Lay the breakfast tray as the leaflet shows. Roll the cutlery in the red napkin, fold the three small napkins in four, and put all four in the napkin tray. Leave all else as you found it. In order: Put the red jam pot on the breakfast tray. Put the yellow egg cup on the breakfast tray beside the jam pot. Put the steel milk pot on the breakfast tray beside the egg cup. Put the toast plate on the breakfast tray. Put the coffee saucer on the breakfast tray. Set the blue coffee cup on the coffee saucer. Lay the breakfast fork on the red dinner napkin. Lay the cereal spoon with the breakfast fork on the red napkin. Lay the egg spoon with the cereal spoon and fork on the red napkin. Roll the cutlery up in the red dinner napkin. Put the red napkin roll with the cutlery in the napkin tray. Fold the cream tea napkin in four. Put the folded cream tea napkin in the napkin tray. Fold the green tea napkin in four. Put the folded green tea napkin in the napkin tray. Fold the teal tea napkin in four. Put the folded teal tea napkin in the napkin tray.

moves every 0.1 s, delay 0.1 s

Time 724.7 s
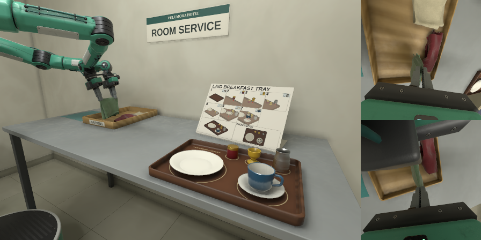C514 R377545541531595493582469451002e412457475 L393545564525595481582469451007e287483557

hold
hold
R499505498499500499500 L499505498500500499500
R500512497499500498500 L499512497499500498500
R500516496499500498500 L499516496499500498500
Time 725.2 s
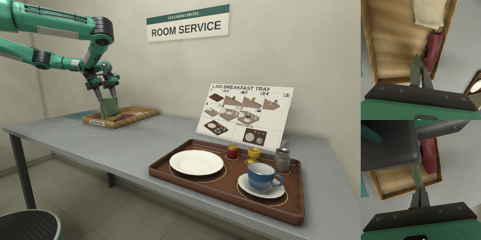C514 R377546540532594493581469451002e412458476 L393546564526595481581468451007e287484556

R499516497499500498500 L498516497499500498500
R497515498499500498500 L496514498
R494514500499500498500 L493514500499500498500
R491512503499500498500 L491512503499500498500
R489512505499500498500 L488512505499500498500
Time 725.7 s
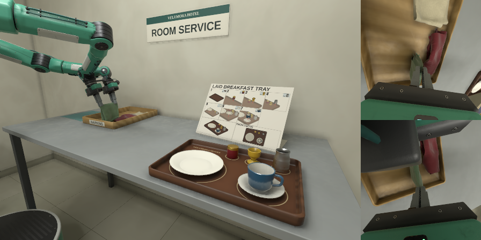C514 R376555540535593491580465452002e409463480 L392555563528594479580465452007e285489556

R488511506499500498500 L487511505499500498500
R488511505499500498500 L487511506499500498500
R487511506 L488510506
R488511506499500499500 L488510505499500499500
R487511506499500499500 L487511506499500499500
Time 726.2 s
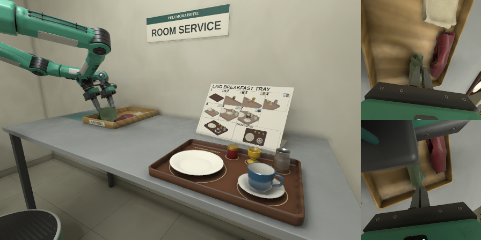C514 R371561543538592489579462452002e403468487 L386561566531592478579462452007e279494559

R487510506499500498500 L486510506499500498500
R487510506 L486510507
R487511506500500499500 L486510506
R488511506500500499500 L487511506500500499500
R488510506 L488510506
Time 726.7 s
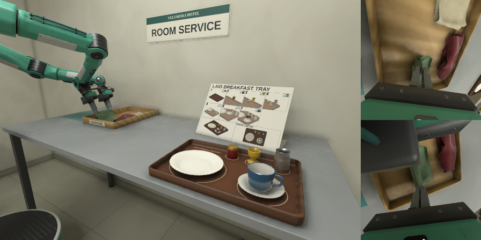C514 R365568547540591488578460453002e397472493 L380568570532592476579460453007e272498561

R488510506499500499500 L487510506499500498500
R487510506499500498500 L487510506
R487509506 L487510506
R488508506 L488507506
R490507505 L489506505
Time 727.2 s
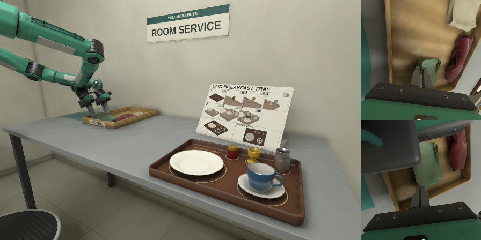C514 R358573551541590487578458453002e390477498 L374573574534591475578458453007e267501563

R490507505 L489506504
R490506505 L489506504
R489506505 L489507505
R490506504 L490506505
R491505504 L491505504
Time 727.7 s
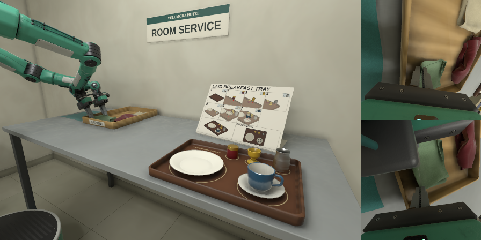C514 R353577554541590487578458453002e385480501 L369577577534591475578458453007e263503564

R495503502 L494502502
hold
R499499499
hold
hold
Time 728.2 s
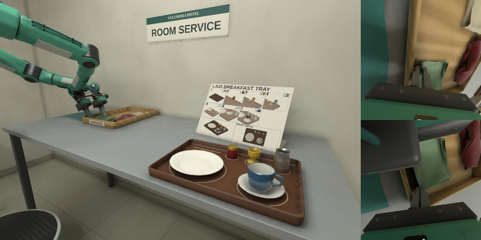C514 R352578555541590487578458453002e383481502 L367579578534591475578458453007e262503564

hold
R500499499500500500512 L499499499500500500510
R501499499 L500499498
hold
R500499499
hold
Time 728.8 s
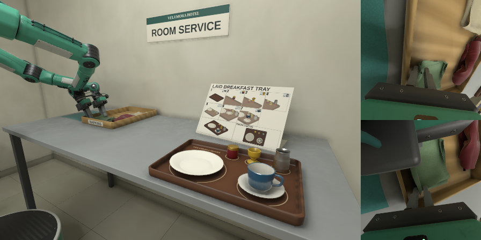C514 R352578555541590487578458453014e384481502 L367579578534591475578458453017e262503564

hold
hold
R500499499
L500498499
R500499499
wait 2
R498494500 L498494500
R497489501500500500503 L496489500
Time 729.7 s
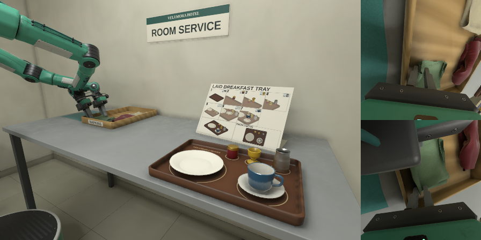C514 R352578555541590487578458453014e384481502 L367578578534591475578458453017e262503564

R496487501 L496487501
R496488501 L496487501
R497487500501500502500 L498487501501500501500
R497486500503500504500 L498486502502500503500
R498486500503500505500 L499486502503500505500
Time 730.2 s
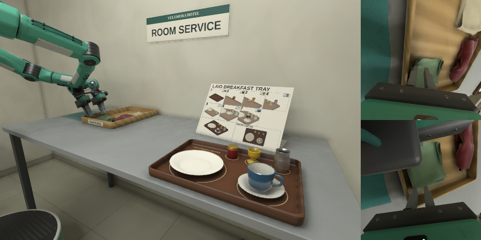C514 R351572555540591488579460453017e386477501 L366572579533591476578459453017e260500567

R499486500503500505500 L500485503504500506503
R498486500504500506500 L500485502504500507500
R498485500504500507503 L500485502504500507500
R498485500504500506500 L500485502503500506500
R499485500504500506500 L499485503503500506500
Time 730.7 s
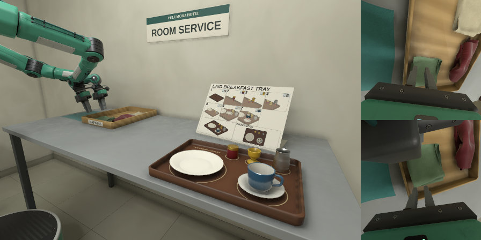C514 R350564556529596495583473451020e393473497 L366564581522596483582472451020e265494569

R499488499503500505500 L499488503503500505500
R499491499502500504500 L499490501503500504500
R498495500 L499494500
hold
hold
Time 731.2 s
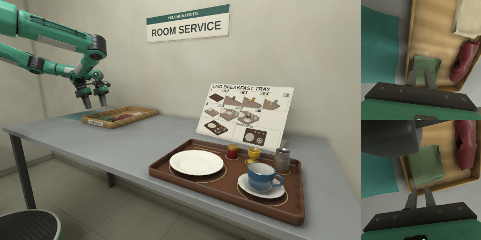C514 R350560556523597499584479450020e396471494 L366560582516598487584479450020e267490569

R499499499
R499499499500501500500 L498499499
R497499499500503501500 L492498501500497501500
R495499498501506502503 L485498504501494502503
R492499498502510503500 L476498508501490503500
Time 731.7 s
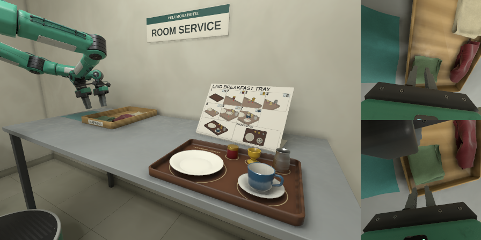C514 R349560556521598498582481446023e396472494 L364560583515598488586481453023e265490571

R490498498502513504500 L469498511502487504500
R489498497502515506500 L463497513502485505500e472503512
R488498497502516506500 L460497514502484506500
R488499497503517506500 L458497514502483506500
R488499497503518506504 L458497514502483506504
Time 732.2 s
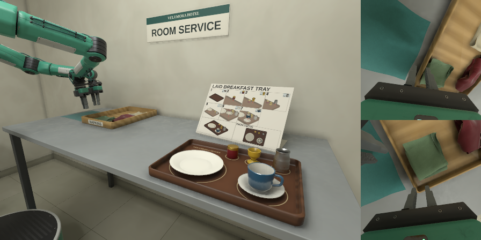C514 R344560555513599497568489427023e397475491 L348559589510599494596489475023e249491578

R488499497503518507500 L458497514502482506500
R487498498502517506503 L459497514502482506500
R488499499502517505500 L461498511502482505500
R489500501502518504500 L463500508501482504500
R492502504501519503500 L466502504500482503500
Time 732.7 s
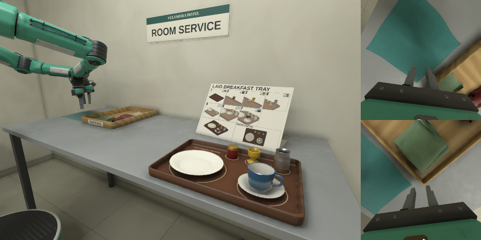C514 R338560555502600499542499409028e398479489 L327559597502600500600498507027e232490582

R493503506501519501500 L470504501500482501500
R493505507500519500500 L471505499500482500500
R493504507500518500500 L471505499500482500500
R493504507500518500500 L471504499500481501500
R494504507501518500500 L472505499500481501500
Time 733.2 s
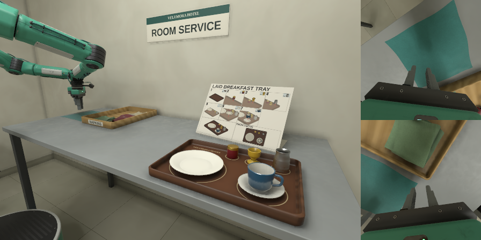C514 R334562559500600499508499400028e394483491 L311561598500600500592500540027e218492582

R494505507501519500500 L472505499500482500500
R495504507500519500500 L472505498500482500500
R493504507500518500500 L472505498500481500500
R493504507500518500500 L472505499500482500500
R495504506500517500500 L474504499500484500500
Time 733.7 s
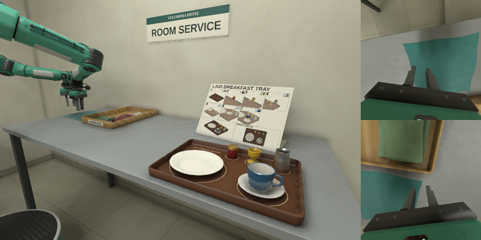C514 R330565563500600500471499404028e389487494 L294565598500600500571500571027e203494580

R496503505501515499500 L477503499500485500500
R496503504501513500500 L481503499500487500500
R497502503500511500500 L484503498500490501500
R498501502500508500500 L489502498500492501500
R498500501500505500500 L492500499500494500500
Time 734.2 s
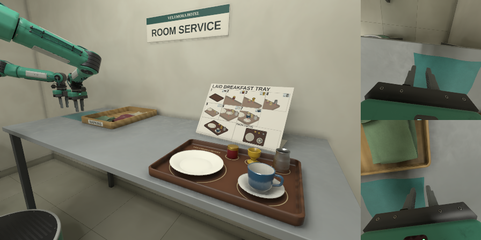C514 R329567566500600500451500413028e386490495 L285567598500600500555500584027e195495578

R499500500
hold
hold
L500499499
hold
hold
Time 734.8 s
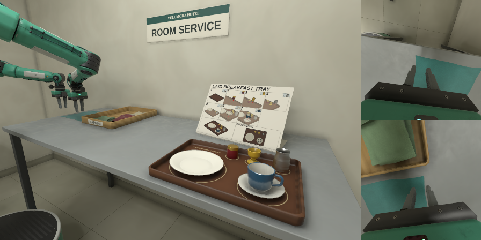C514 R328567566500600500449500414028e386490496 L283567598500600500552500586027e194495578

hold
L501499499
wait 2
L500499498
hold
R501503498501501500500 L500503498
R501509497 L499509497
R501515497501500499500 L497515496501500500500
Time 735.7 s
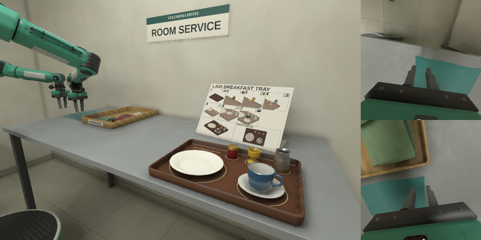C514 R329570566500600500448500415028e386491495 L283570598500600500552500586027e194495578

R500517497501500499500 L497517495
R499518496 L497518495501500499500
R500518496502500500500 L497517495
R501515497 L497515496501499500500
R501511498 L498511496
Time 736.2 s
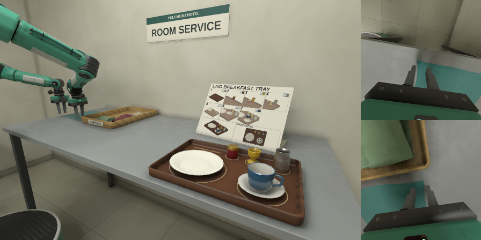C514 R328579565501600502448503414028e384495494 L281579596501600502551498586027e193499575

R501509498 L499509497501500500500
R500507499 L500507498
R500506499 L500506499
R500505499 L500506499
R501504498 L500504499
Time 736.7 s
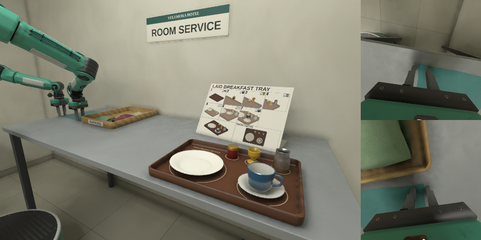C514 R328582565501600502448503414028e383497494 L281583596501600502551498586027e193501574

R500502498500500499500
hold
hold
hold
hold
R501500500500500500497 L501501499500500500497
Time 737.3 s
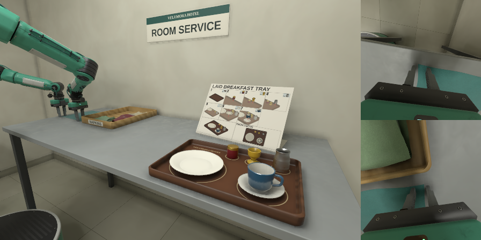C514 R328583565502600502448503414028e382497494 L281583596501600502551497586027e193501574

R502500501500500500492 L501501500500500500492
R502500501 L501501501
R502500501500500501494 L501501501500500500495
R502500502 L501501501
R502500501500500500496 L501501501500500500495
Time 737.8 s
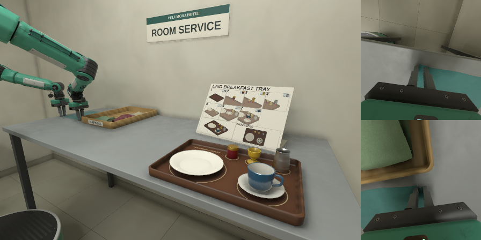C514 R329583566501600502448503415014e382497494 L282583597502600503551497586015e194501574

R501500501 L501501502
R501500501500500500497 L501501502500500501496
R502500502 L501501501
R502500501500500500495 L501502501500500500495
R502501501 L501502501
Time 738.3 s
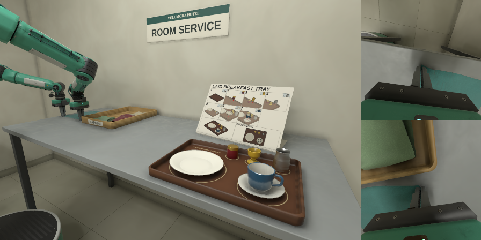C514 R330583567501600502448503414002e382497494 L283583598501600503551497586000e195501575

R502501501 L501502501
hold
hold
hold
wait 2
L500499499499500501500
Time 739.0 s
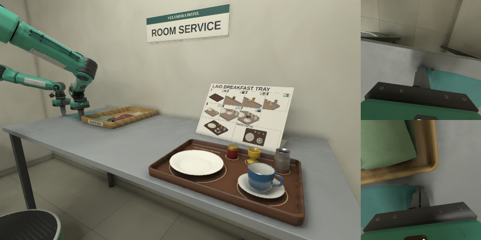C514 R330583568501600502448503414002e382497495 L283583598501600502551497586000e195501575

L500495499498500501510
L501492499
L501490498499500501534e503494504
L501491497
L502492498
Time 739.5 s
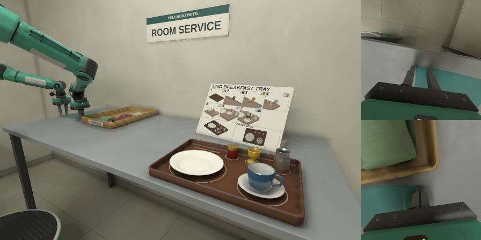C514 R330583568501600502448503414002e382497495 L283580598500600500551500586034e196499576

hold
L501497499
hold
hold
L501503497
L502507494500501500500
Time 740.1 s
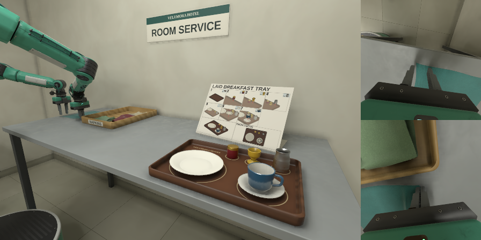C514 R330583568501600502448503414002e382497495 L283579598500600500551500586034e196499576

L502508494
L502506496
L501506498
L500505499
L500503499
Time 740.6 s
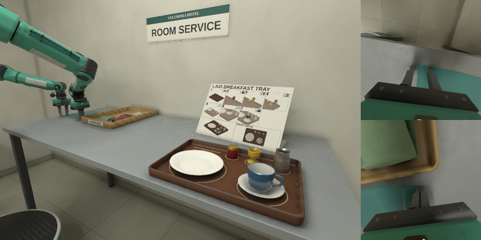C514 R330583568501600502448503414002e382497495 L284583596500600500552500585034e197501575

hold
L499502499499500500500
hold
hold
L500502500500500501493
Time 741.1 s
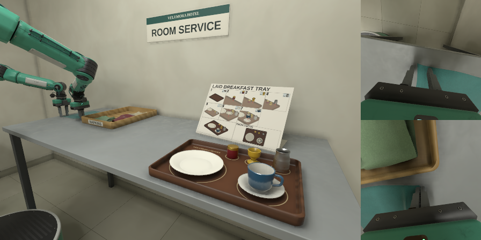C514 R330583568501600502448503414002e382497495 L284583596500600500552500585034e197501575

L501502501500500501487
hold
L501502500499500500494
L501502501
L501502501500500500496
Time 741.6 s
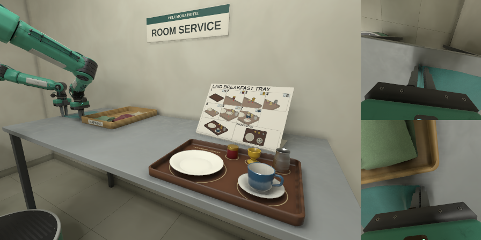C514 R330583568501600502448503414002e382497495 L285583597500600499552501585014e198501575

L501502502
L502502501500500500497
L502502501
L501502501499500500495
L502502502
